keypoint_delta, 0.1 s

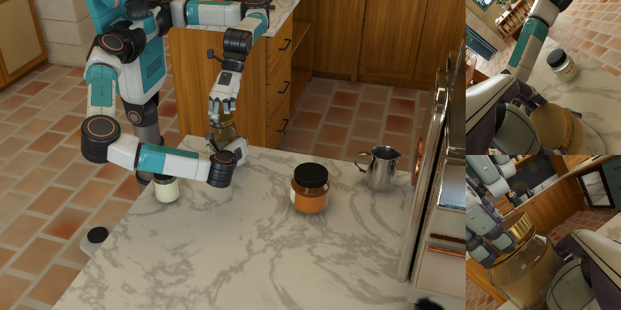R -58 836 1251, -45 34 82, 88 0 48, 77, tips 15 2 123, 21 96 121, 4 91 123, -13 92 120, -28 89 104. L -62 746 1249, 0 100 -1, 40 0 92, 62, tips 16 -8 123, 24 -85 123, 5 -86 123, -7 -29 64, -17 -31 56. Camera 909, -2 58 82, 100 4 0

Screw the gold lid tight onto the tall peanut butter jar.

R500499500513501508486500493t503546488i501474502m500487499r500496500l500500500 L499502500517500474484501532t501455485i497524498m501526493r500500498l500501501
